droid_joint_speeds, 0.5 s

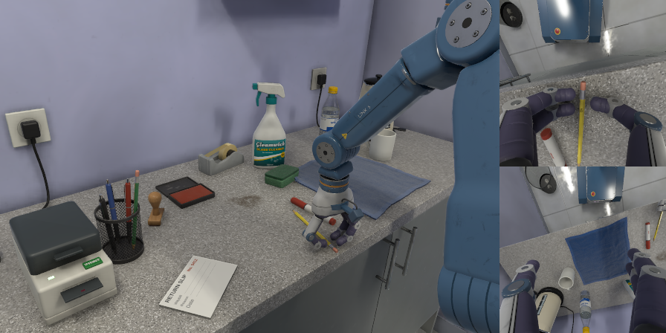R joints 158 0 56 0 -101 -90, 549 -224 334, 0 0 -100, 0 100 0, 126, tips 0 -75 146, 12 74 147, -12 74 147. L joints 159 -16 121 30 -40 -110, 452 158 6, -1 -7 -100, 5 100 -7, 19, tips 0 19 129, 12 -17 131, -12 -17 131. Torso joints 643. Camera -77 646 506, 80 -43 -41, -46 -89 3

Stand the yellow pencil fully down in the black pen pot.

[-0.01, 0.00, -0.01, 0.00, 0.00, 0.00, 0.00, 0.000, 0.000, 0.000, 0.000, 0.000, 0.000, 0.000, 0.000, 0.000, -0.04, 0.01, 0.00, 0.01, 0.03, -0.01, 0.85, 0.000, 0.000, 0.000, 0.000, 0.000, 0.000, 0.000, 0.000, 0.000, 0.000]
